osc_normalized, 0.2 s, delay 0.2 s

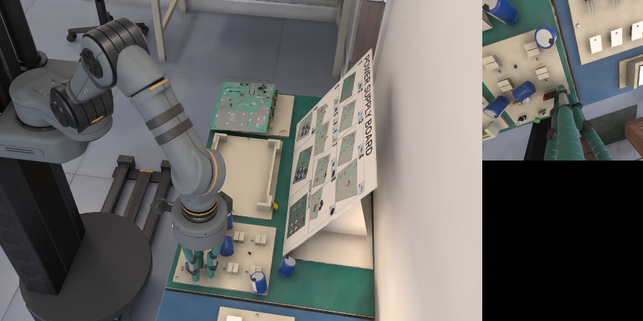R 490 -309 833, -3 -3 -100, 43 -90 1, 20. Base. Camera 655 -861 1775, -10 67 -73, 99 15 0

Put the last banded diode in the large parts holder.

[0.001, -0.001, -0.005, 0.000, 0.000, 0.000, 0.70, 0.000, 0.000, 0.000]
